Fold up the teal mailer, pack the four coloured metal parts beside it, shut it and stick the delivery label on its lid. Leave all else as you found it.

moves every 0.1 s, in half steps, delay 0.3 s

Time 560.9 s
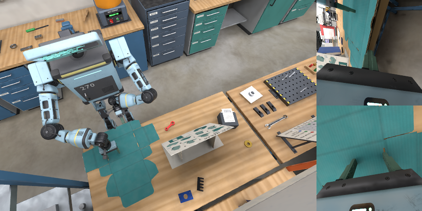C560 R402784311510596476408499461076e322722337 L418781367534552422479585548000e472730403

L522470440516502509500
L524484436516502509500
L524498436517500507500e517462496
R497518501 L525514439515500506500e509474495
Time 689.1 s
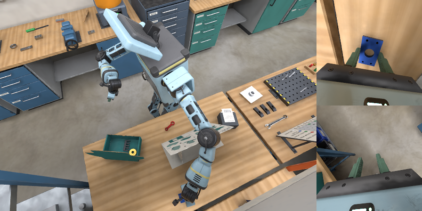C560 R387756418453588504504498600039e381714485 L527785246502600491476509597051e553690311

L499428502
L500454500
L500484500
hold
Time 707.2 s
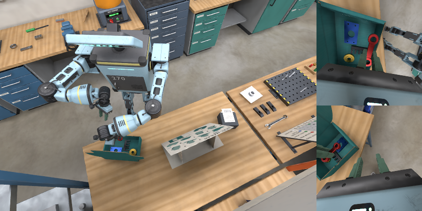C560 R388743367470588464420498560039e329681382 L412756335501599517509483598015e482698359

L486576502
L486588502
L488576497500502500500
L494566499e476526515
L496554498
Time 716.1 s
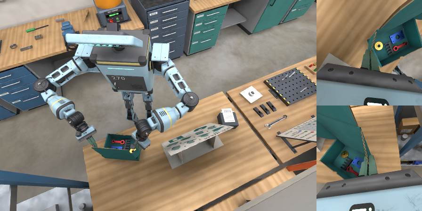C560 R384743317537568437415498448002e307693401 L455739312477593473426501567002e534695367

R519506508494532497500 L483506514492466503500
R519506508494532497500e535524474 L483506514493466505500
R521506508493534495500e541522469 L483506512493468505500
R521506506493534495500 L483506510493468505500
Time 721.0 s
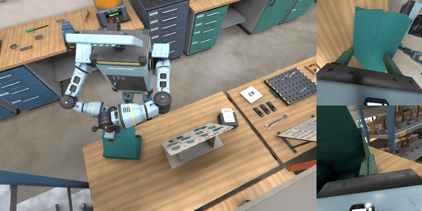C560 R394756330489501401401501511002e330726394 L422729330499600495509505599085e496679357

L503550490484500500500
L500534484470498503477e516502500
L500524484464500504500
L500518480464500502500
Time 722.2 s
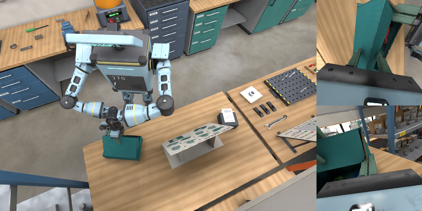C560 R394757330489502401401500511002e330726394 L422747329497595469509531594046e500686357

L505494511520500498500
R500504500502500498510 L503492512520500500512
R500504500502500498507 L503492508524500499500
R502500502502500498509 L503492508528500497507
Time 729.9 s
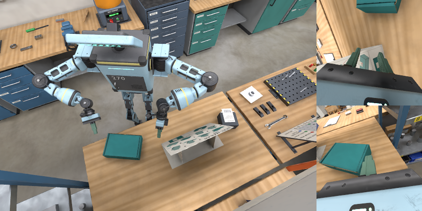C560 R378748340525547415404500471000e298694414 L491743334488584447518555582045e565683394

L598484511478494503500
L597484523476490503500
L600484531474490503500e513518629
L599482535474490503500e501522631
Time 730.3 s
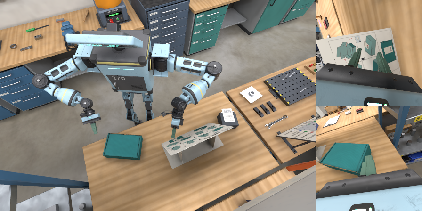C560 R378748340525547415404500471000e298695414 L513740333485576437518565574045e576687418

L597482535476488503500
L597484535476488503500
L598482533474490503500
L601484535476490503500e474504592
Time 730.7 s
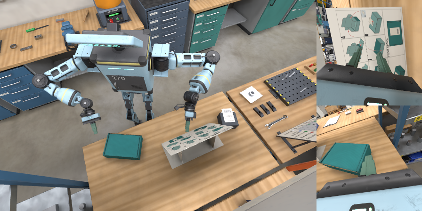C560 R378748340525547415404500471000e298695414 L535736339489562423511578561045e579690446

L599484535476488503500e473502578
L599484537474488503500e473494565
L597488541476490503500e476484553
L592496546482492502500
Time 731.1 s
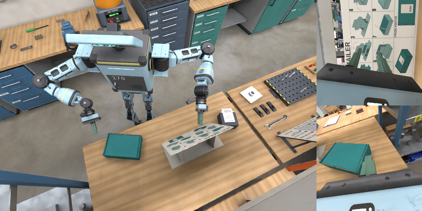C560 R378748340525547415404500471000e298695414 L557732347494547412505588547045e575691468

L585510553490494501500
L579520559
L574530564502500500500
L570536568
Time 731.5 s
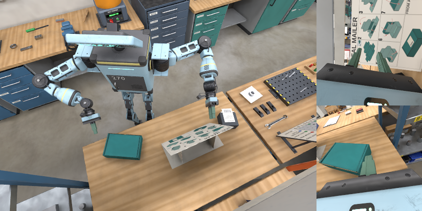C560 R378748340525547415404500471000e298695414 L578731356500533406500594533045e570686480

L570536570504500500500
L570536568
L570538566502500500500
L570538566504500502500
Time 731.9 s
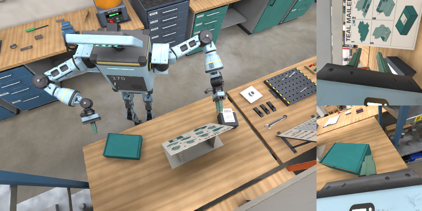C560 R378748340525547415404500471000e298695414 L594738371500533406500594533045e569673479

L568536569
L570538570504500500500
L564534563
L539522540502500500500
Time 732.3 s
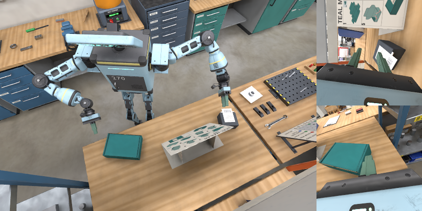C560 R378748340525547415404500471000e298695414 L610746386500536407500593536045e570671476

hold
L500500500
hold
hold
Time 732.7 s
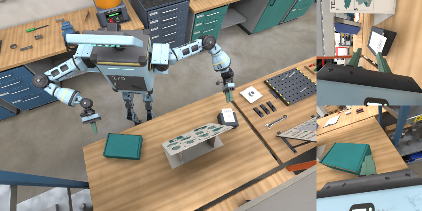C560 R378748340525547415404500471000e298695414 L621752397499537407500593537045e572676473

hold
hold
R500498502 L502500500
hold
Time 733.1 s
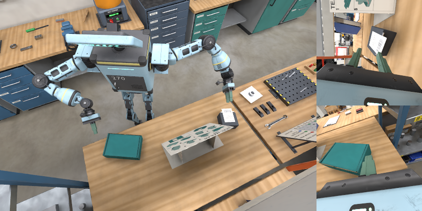C560 R378748340525547415404500471000e298695414 L621752397500537407500593537045e572676473

R500500500 L500502500
hold
L500500500
L498516502
L495544507
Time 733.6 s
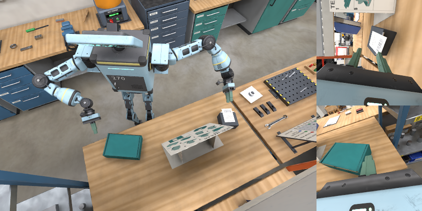C560 R378748340525547415404500471000e298695414 L621752397500537407500593537045e572676473

L494556501500498500500
L497548488
L497534476500500500497
L499524470
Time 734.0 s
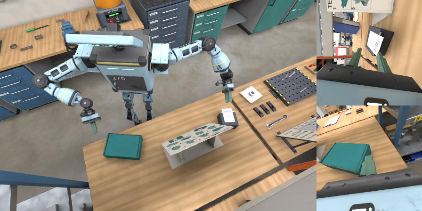C560 R378748340525547415404500471000e298695414 L620756398499537407500593537045e573679472

L498516468
L501512470
L502506480502500500478
L501498492
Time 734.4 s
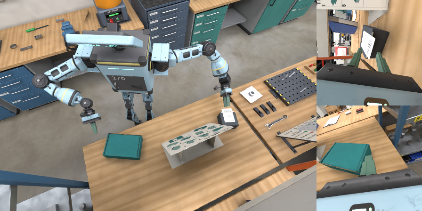C560 R378748340525547415404500471000e298695414 L620765393500537407500593537042e575686469

L498492498500500500472
L500492500
L500494500
hold
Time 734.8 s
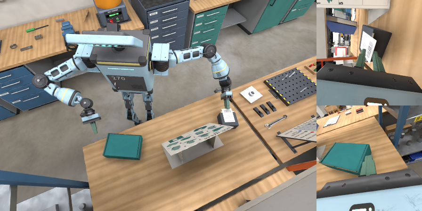C560 R378748340525547415404500471000e298695414 L620766389500538407500593538020e576687466

hold
hold
L500492500
L502480496
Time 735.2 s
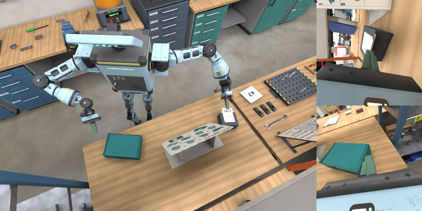C560 R378748340525547415404500471000e298695414 L620765388500537407500593537000e575686466

L501470494
L501468492
L501468492
L499468492
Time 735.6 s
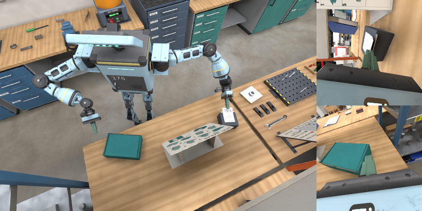C560 R378748340525547415404500471000e298695414 L620763388500538407500593538000e575685467

L500464496
L500458502
L499448510
L500434518
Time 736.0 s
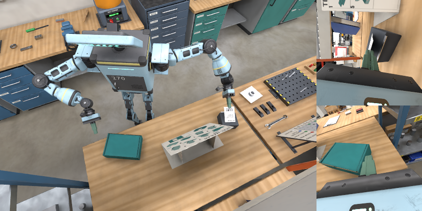C560 R378748340525547415404500471000e298695414 L620756387500538407500593538000e575680468

L500442518
L499472508
L500494500
hold
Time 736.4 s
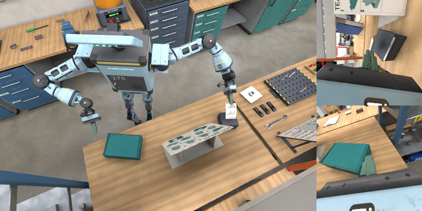C560 R378748340525547415404500471000e298695414 L620744389500538407500593538000e572671472

hold
R502500498507498505500e507480487 L469466491496512500500
R503500494513496511500 L438430483492526501500
R505500489518494514500 L427418482492530501500
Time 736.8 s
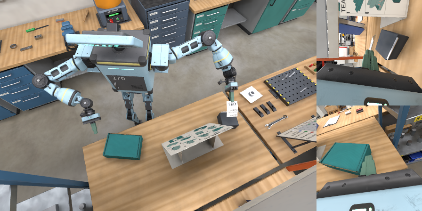C560 R378748340525547415404500471000e298695414 L620740390500538407500593538000e571669473

R505502491518492514500 L425422480492530501500
R505500491516494514500 L425434476492528501500
R505500493518494514500 L418448473492528501500
R505500493517494512500 L414468466496522500500
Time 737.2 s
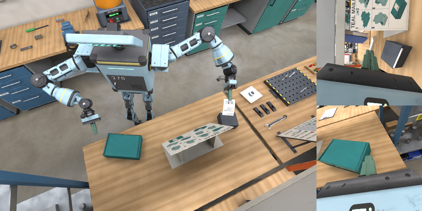C560 R379748339524555420405496469000e300689410 L609728387486534407504594533000e568662475

R505498491516494512500 L411484460498516500500
R505500491516494514500 L407496458500512500500
R505500491518494514500 L406502456500512500500
R503498494517494512500 L406506456500512500500
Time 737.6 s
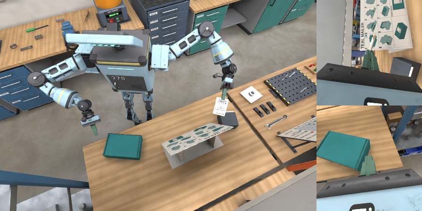C560 R380747337522567429407491463000e304681405 L591717381468529410510596528000e565655476

R503498494516494512500 L404508455500512500500
R503498492516494514500 L404506457502512500500
R505500491518494514500 L404506457502512500500
R505500493517494512500e524488479 L406506456500512500500
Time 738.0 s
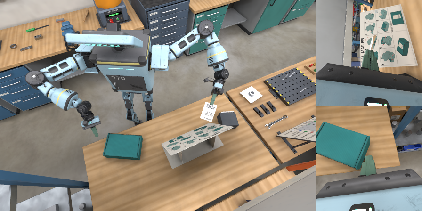C560 R381747336518578439410487458000e309673400 L570717371460529413513596527000e565654475

R505498493516494512500 L404506455500512500500
R503500494516494514500 L404504457502512500500
R503496492516492514500 L407504458502512500500
R503498494517492512500 L404508457500514500500
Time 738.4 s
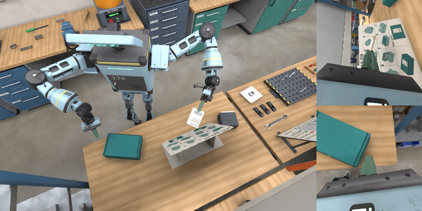C560 R382747334512586450414484452000e315668395 L549718362452530417515595526000e568657471

R503498494516494512500 L404506455500512500500
R505498491516494514500 L406504456502512500500
R505498491516494512500 L406506456502512500500
R505498491511490509500 L406508454500512500500
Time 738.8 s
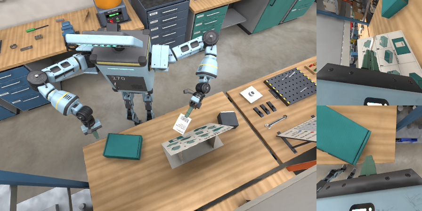C560 R383747332506592462418483445000e321664391 L528720352445531423518595525000e574664460

R505500491506486503500 L410508454500510500500
R507500489502484500500 L424512452500502500500
R507500489500484496500 L434512451500494500500
R509498489497482494500 L437512443498488500500
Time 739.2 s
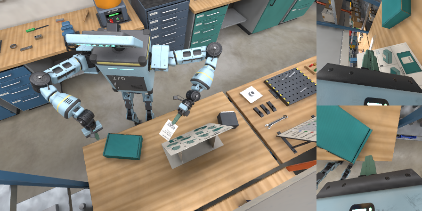C560 R384746331499596473423482438000e327663387 L507721342438531428521595524000e579675443

R509498487497482494500 L438518433496482502500
R509500487499480494500 L435520427496478502500e464564395
R511500487499480494500 L434522429496478502500
R511498487497478494500 L431524445498478502500
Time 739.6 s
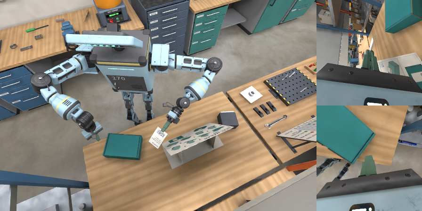C560 R385746328505596473432483429000e327665387 L491723331440531427520595524000e578688424

R509502489499478494500 L428520468500478500500
R511500489499480494500 L419516495502480498500
R511498487497480494500 L414516520504480498500
R509500489497480494500 L411516534506480497500e417554429
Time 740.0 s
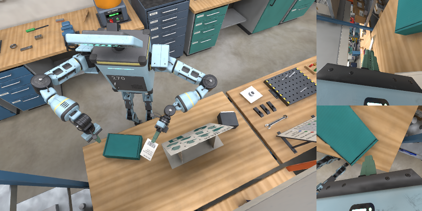C560 R387746325513596474443485419000e326668387 L476728316451528417514596524000e568702402

R509500489497480494500 L412514536506482499500e406550432
R509500489499480494500 L408512539504482500500e390554438
R511498487499480494500 L408514539504480498500e379554445
R511498487497478494500 L410516539506480497500e370548454
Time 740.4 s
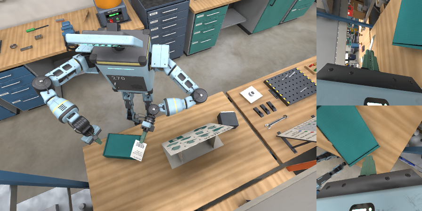C560 R390746323521595475456486411000e325671386 L457731319465531412511595529000e552715386

R509500489497478494500 L412514538506482497500
R509500489499480494500 L408512541504482498500
R511500489499480494500 L408512541504480498500
R507498491497484494500 L429510532504486500500
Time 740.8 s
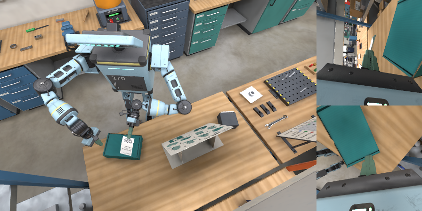C560 R392746320528593479471487405000e326675385 L437734327478534409507594533000e526726374

R504500498e502500500 L467504514502494500500
hold
L504500500
R500502500
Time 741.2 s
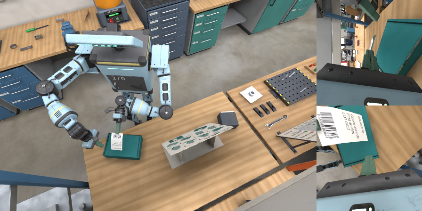C560 R394745318535592482484487402000e326679384 L419736336490537408504593537000e499733372

hold
hold
R498498498 L498498498
hold
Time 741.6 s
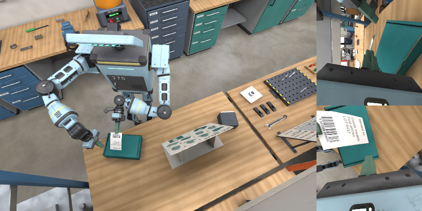C560 R394746318536592482485487402000e326678384 L418736336491538408504593538000e497733372

hold
hold
R506504499 L499530494
R514506498 L499558490e511516509
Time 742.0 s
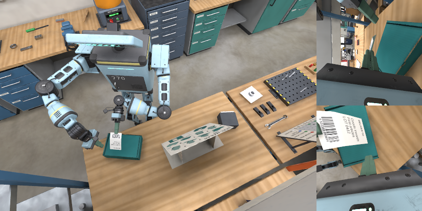C560 R394745317536592482485487402000e326678385 L418736336491538408504593537000e497733372

R518508498 L501568490e509518511
R516506498 L501562490
R516506498500498500500 L500550496500500500500
R518508498 L500540502
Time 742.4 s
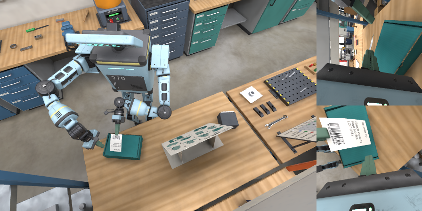C560 R395746317536592482485487402000e327679384 L417743335491538408504593537000e498735373

R518508498 L501536508
R516508498 L501534508
R516508498 L501536510
R520512498 L501532508
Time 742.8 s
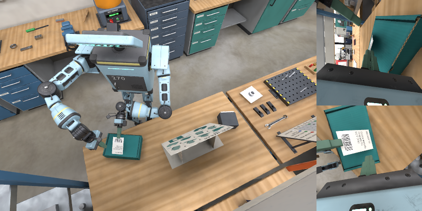C560 R399748317536592482485487402000e330679382 L417754334491538408504593537000e499739376

R538530496 L501520506
R554548496e548520476
R556554498
R548548497
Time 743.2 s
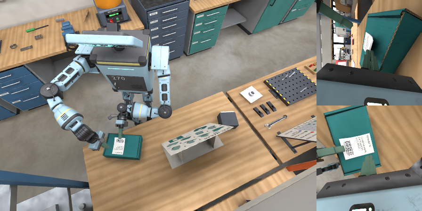C560 R403750316536592483485487402000e333681380 L418761335491537408504593537000e500742379

R528536499
R508524499
R500518500
R500518500
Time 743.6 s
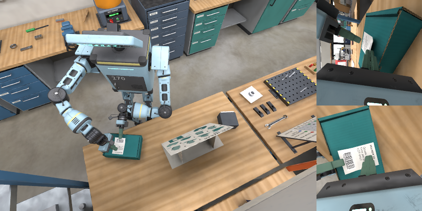C560 R414760315536592483485487402000e343686376 L418762336491537408503593537000e500742379

R500516500
hold
hold
R500514500 L500496500500500500513
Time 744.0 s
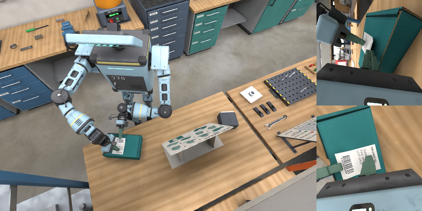C560 R415764315536592482485487402000e344689376 L418762336491537408503593537000e500742379

R500510500 L500490500
hold
hold
L501496512
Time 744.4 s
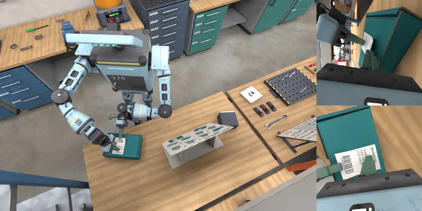C560 R415764315536592482485487402000e344689376 L418762336491537408503593537002e500742379

L503496522e498500500
L503498524e498500500
L502500522
L501500522
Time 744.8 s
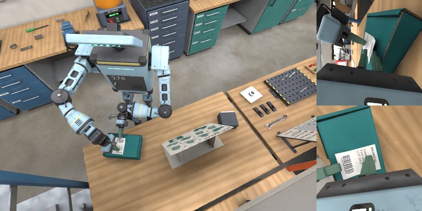C560 R415764315536592482485487402000e344689376 L418761337491537408503593537013e500742379

R500508500 L504498522502500500503
R500500500 L524486515504500500500
R500490502 L545474507508500499505
R502486516 L553468502508500499500
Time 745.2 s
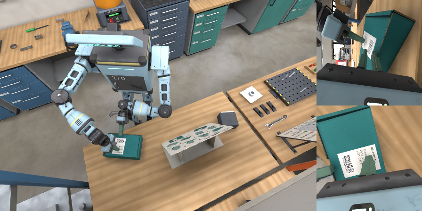C560 R415764315536592482485487402000e344689376 L418761342491537408503593537013e500743379

R501488530e487476506 L555468504508500499500
R503496540 L553468506510500499500
R503500542 L555470502510498499507
R501508528 L559474491510498499500e554474496
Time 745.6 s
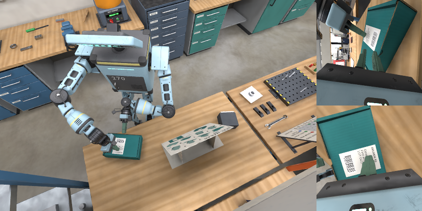C560 R415762316536592482485487402000e343687376 L426756344491542410504591542018e507742379

R501514508 L562476481512500499505
R502516500 L564478477514500498500
R500516500 L562480477514500498500
R500510500 L537488488
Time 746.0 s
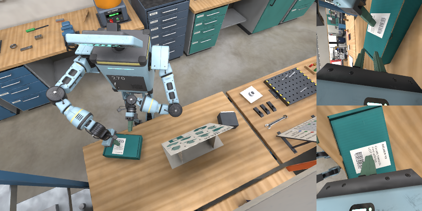C560 R416762324536592482485487402000e340684377 L439749345491548413504587548025e519737379

R500504500 L515496494504498500508
R500494500 L517490488508498499500
R501482506 L530478480514500498507
R503482528 L538472480518500498500
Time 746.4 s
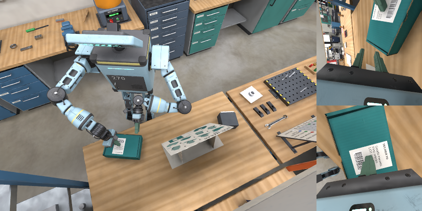C560 R416764324536592482485486402000e340685377 L451745340491556417505583555030e531731380

R503494548e487476508 L540472479520500498508
R501506544 L538472480518500498500
R503510528 L536470480518500498507
R502516514 L538474480518500498500
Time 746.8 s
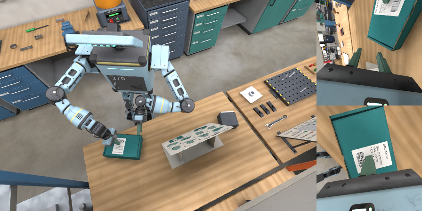C560 R416761327536592482485487402000e339683378 L456741337492563423506577563045e535726379

R500518504 L536474480516498500500
L521484488510498501500
L506494495504500500500
L500500500
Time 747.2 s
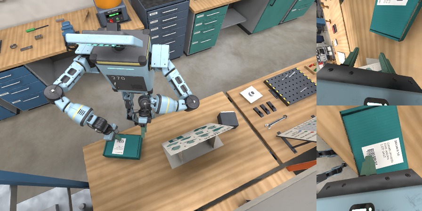C560 R417763333536592482485487402000e337681378 L465735333493574433508568573060e541719379

hold
hold
hold
hold
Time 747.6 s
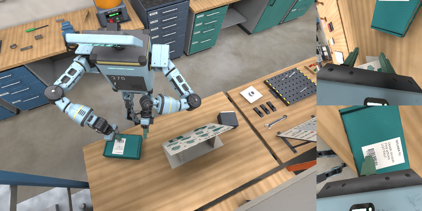C560 R417764333536592482485487402000e337682378 L467733331494577436507564576060e543716379

L502502500
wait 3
R494484501
R484462504500500500514 L500500500
R468448504500500500500
